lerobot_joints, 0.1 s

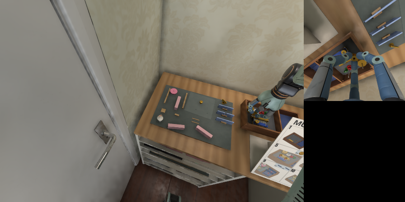R joints 12 39 82 2 52 -40, 553 -124 99, 0 0 -100, 90 44 0, 13, tips 0 -15 146, 12 7 146, -13 8 146. Torso joints 279. Base. Camera 40 235 699, 54 20 -82, 36 -93 0
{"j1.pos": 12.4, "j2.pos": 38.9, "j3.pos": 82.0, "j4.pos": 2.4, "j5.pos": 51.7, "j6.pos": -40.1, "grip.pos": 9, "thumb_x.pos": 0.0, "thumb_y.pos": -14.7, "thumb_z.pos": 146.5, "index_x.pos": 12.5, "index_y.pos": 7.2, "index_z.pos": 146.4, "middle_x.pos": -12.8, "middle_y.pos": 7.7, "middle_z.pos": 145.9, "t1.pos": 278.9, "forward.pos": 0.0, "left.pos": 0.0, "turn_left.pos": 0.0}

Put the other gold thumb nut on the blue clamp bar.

{"j1.pos": 17.2, "j2.pos": 39.7, "j3.pos": 80.8, "j4.pos": 3.3, "j5.pos": 52.3, "j6.pos": -29.9, "grip.pos": 0, "thumb_x.pos": 0.0, "thumb_y.pos": -8.1, "thumb_z.pos": 143.5, "index_x.pos": 4.5, "index_y.pos": 2.5, "index_z.pos": 142.3, "middle_x.pos": -5.5, "middle_y.pos": 3.2, "middle_z.pos": 142.1, "t1.pos": 278.9, "forward.pos": 0.1, "left.pos": 0.1, "turn_left.pos": 0.0}
